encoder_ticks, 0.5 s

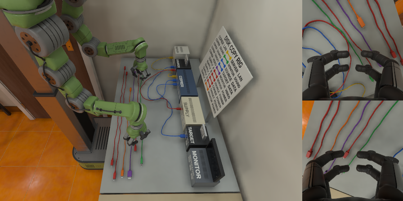R joints 23 -9 13 106 123 145 64, 371 -317 866, -2 3 -100, 81 58 0, 26, tips 19 -26 133, 18 16 127, -18 16 127, -18 -15 127. L joints -9 -27 40 92 131 134 102, 377 147 870, 0 0 -100, -79 61 0, 24, tips 18 25 132, 18 -15 126, -18 -16 126, -18 15 126. Torso joints 794. Base. Camera 420 -721 1677, 3 63 -77, 100 -1 2
2311,1944,2197,3252,3451,3697,2777,26,19,-26,133,18,16,127,-18,16,127,-18,-15,127,1940,1741,2504,3098,3536,3570,3210,24,18,25,132,18,-15,126,-18,-16,126,-18,15,126,794,0,0,2048

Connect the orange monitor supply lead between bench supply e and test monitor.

2449,1924,2184,3275,3466,3675,2823,35,19,-26,131,18,25,131,-18,26,131,-18,-25,131,1863,1692,2454,3191,3549,3560,3459,35,18,25,131,18,-26,130,-18,-26,130,-18,26,130,794,0,0,2048
